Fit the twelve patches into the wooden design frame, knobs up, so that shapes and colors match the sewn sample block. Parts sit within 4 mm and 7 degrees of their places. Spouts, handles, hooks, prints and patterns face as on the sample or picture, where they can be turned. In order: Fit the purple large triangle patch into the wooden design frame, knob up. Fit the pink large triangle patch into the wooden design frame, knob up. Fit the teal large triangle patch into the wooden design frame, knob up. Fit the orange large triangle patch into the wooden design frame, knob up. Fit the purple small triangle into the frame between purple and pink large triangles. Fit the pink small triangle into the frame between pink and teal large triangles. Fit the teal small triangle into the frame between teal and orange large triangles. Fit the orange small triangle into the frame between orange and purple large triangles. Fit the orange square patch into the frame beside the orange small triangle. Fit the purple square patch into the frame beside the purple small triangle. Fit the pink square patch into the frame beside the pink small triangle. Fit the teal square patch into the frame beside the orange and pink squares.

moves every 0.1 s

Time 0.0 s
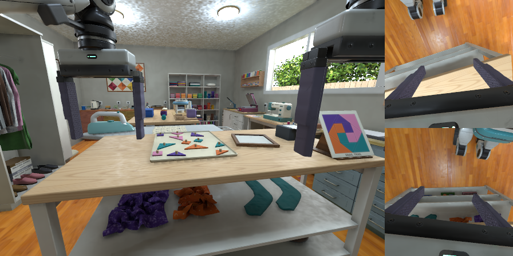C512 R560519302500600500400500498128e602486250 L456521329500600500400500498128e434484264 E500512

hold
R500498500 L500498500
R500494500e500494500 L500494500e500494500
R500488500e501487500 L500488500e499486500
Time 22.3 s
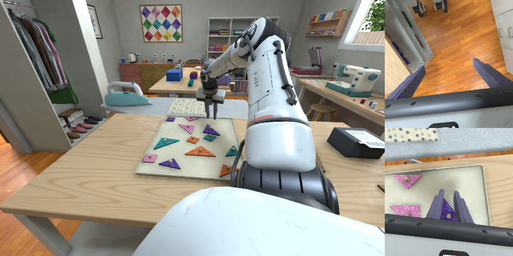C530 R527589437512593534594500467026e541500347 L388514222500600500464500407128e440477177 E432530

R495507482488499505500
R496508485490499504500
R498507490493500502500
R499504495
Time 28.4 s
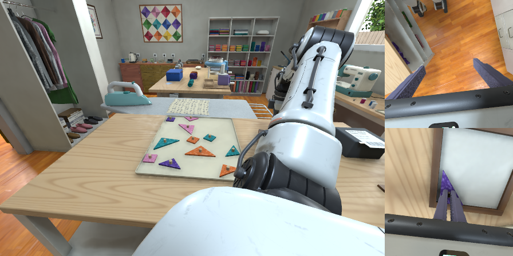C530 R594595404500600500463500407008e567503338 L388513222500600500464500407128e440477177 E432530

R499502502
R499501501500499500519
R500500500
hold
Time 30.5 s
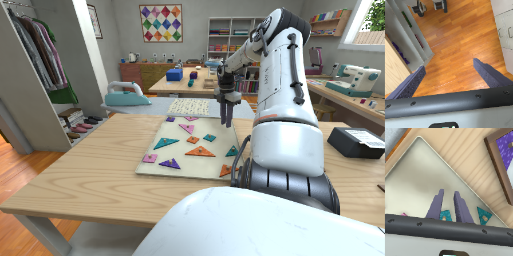C530 R540589417510599506557499418027e546496343 L388513222500600500464500407128e440477177 E432530

R446499513502473498500
R446500514503473499500
R446501514503472500500
R447502514503473500500
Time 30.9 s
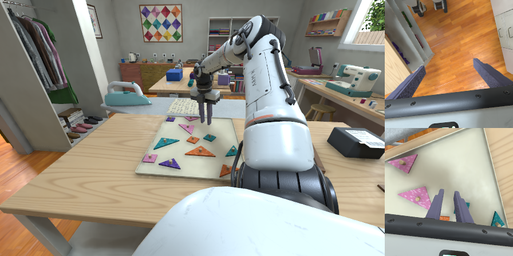C530 R515589422509599514586499449027e537499347 L388513222500600500464500407128e440477177 E432530

R451505512503475500500
R458507510503479500500
R470507508503485500500
R480506506502490501500
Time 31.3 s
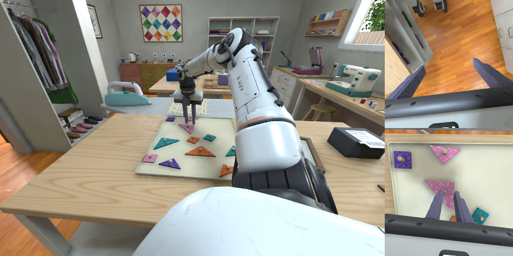C530 R497591426505598520598499479027e528504350 L388514222500600500464500407128e441477177 E432530

R490503503501495501500
hold
hold
hold
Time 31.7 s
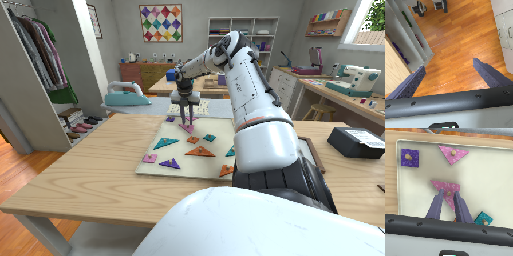C530 R494592427503598521599500484027e527505350 L388513222500600500464500407128e440477177 E432530

R501508500
R501515501500501500480
R501512501
hold
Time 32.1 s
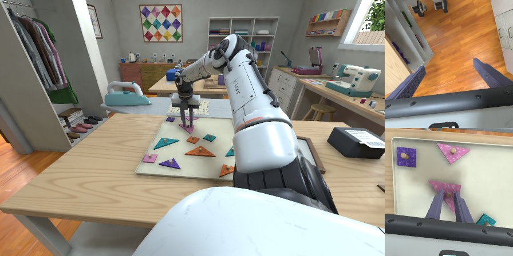C530 R495596427504598520599500483027e527507351 L388513222500600500464500407128e440477177 E432530

hold
R500500499
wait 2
R500501500500500500496
R500501500500500500504
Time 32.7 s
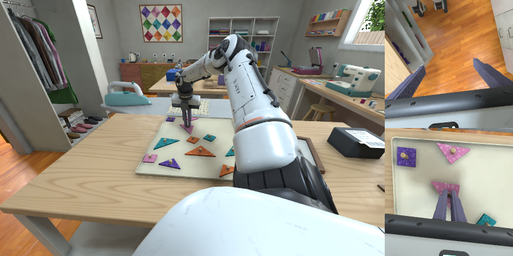C530 R495596427503598521599500483009e527507351 L388513222500600500464500407128e440477177 E432530

hold
R500501500500500500504
hold
R500496500
R500487500
R504479499
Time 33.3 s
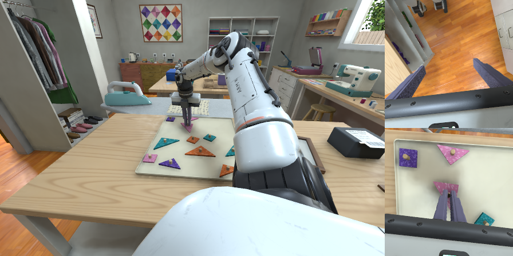C530 R495593427503598521599500483008e527506351 L388513222500600500464500407128e440477177 E432530

R512478497
R524482493499501500500
R536488490499502500500
R546494487500502499500
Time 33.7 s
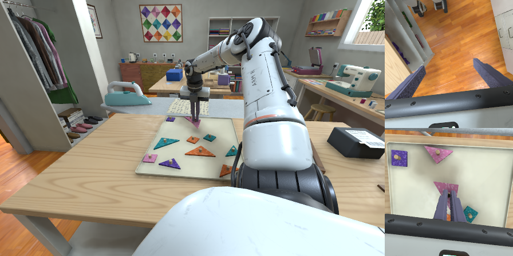C530 R507586424503598520598501481008e537500347 L388514222500600500464500407128e440477177 E432530

R552497485500502499500
R555499484500503500500e532485481
R556500485499503499500
R556499485499503499500
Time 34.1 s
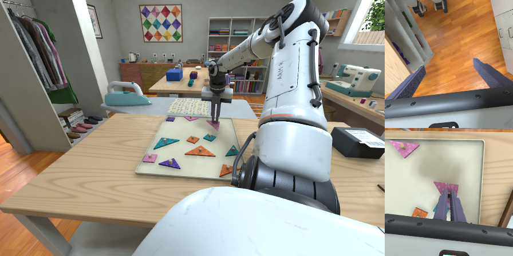C530 R532585418504598520597501477008e552493339 L388513222500600500464500407128e440477178 E432530

R556500485500503499500
R556500484500503499500
R556500484500503499500
R556499485500503499500
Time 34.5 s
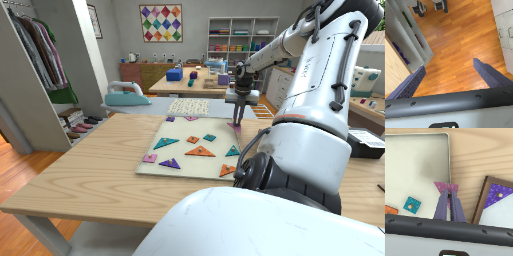C530 R557585411505598521596500473008e564490330 L388513222500600500464500407128e440477178 E432530

R555500484499502500500
R555500484499502500500
R556500485500503499500
R556499485500503499500
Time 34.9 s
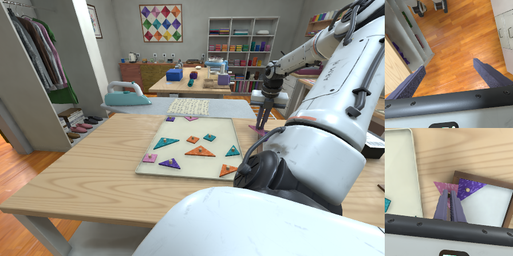C530 R582586404506598520595501470008e575491322 L388513222500600500464500407128e440477178 E432530

R555499485500503499500
R555500485500503499500
R555502485500503499500
R553503485
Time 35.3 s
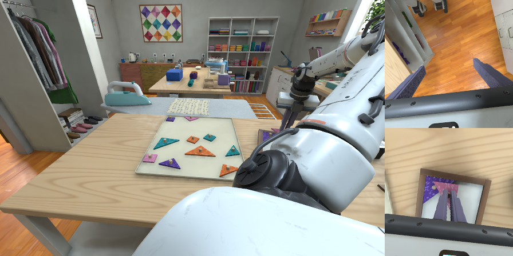C530 R607586397507598520594500466008e584496316 L388513222500600500464500407128e440477178 E432530

R547504487500502500500
R536505490
R525505493500501499500
R514503496
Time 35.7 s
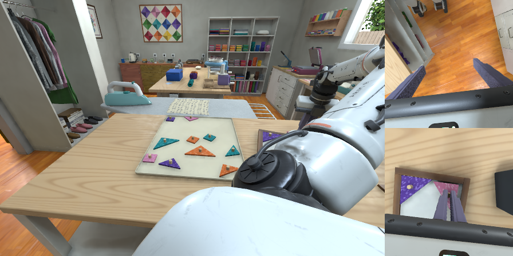C530 R621588393507598520593501464008e589501313 L388513222500600500464500407128e440477177 E432530

R505501499499501499500
hold
hold
hold
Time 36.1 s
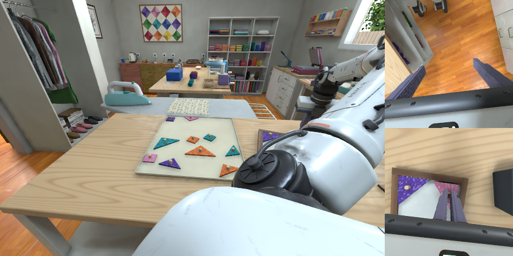C530 R622588393508598519593500463008e589502314 L388513222500600500464500407128e440477177 E432530

R501506500501500500500
R502511500
R501508500
R500503500
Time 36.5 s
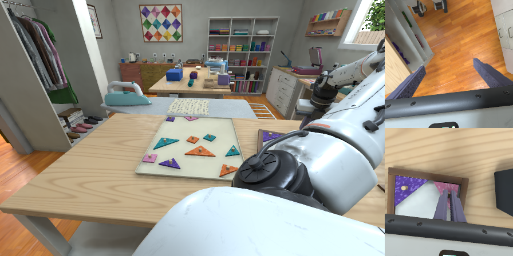C530 R623591393508598519593500463008e590503314 L388513222500600500464500407128e440477177 E432530

hold
hold
hold
R500504500
R500508499
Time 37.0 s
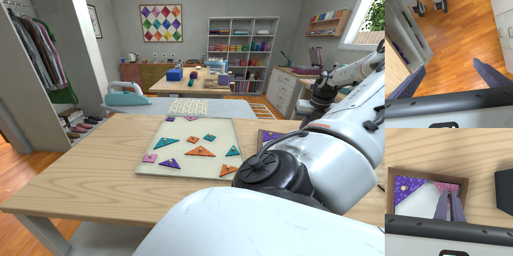C530 R623592393508598519593500463008e590503314 L388513222500600500464500407128e440477178 E432530

R501507500
R502504501
hold
R501501500500500500519
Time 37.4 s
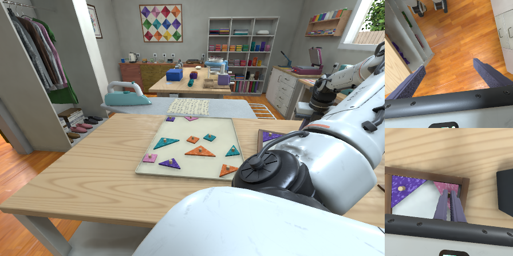C530 R623594393508598519593500463008e590504315 L388513222500600500464500407128e440477178 E432530

hold
hold
hold
hold
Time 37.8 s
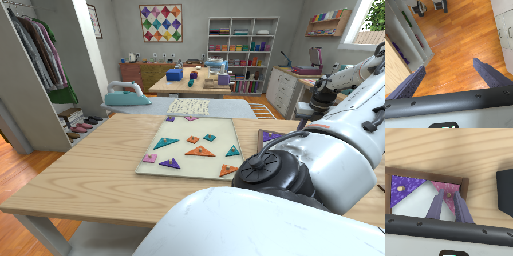C530 R623595393508598519593500463027e590505315 L388513222500600500464500407128e440477178 E432530

hold
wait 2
R499495500
R497490502500499500500
R489490506501495500500
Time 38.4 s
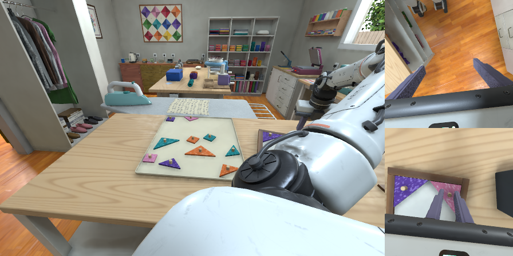C530 R622592394508598520594500465027e590504314 L388513222500600500464500407128e440477178 E432530

R478493512502492500500
R463495518503487499500e497494500
R449496522504482499500
R442498521505481499500
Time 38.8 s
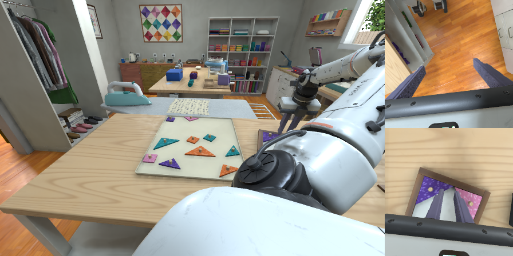C530 R603590402504596526599500486027e588501314 L388513222500600500464500407128e440477177 E432530

R440499517505481500500
R440499514505481501500
R440499511505481501500
R439499508505481501500
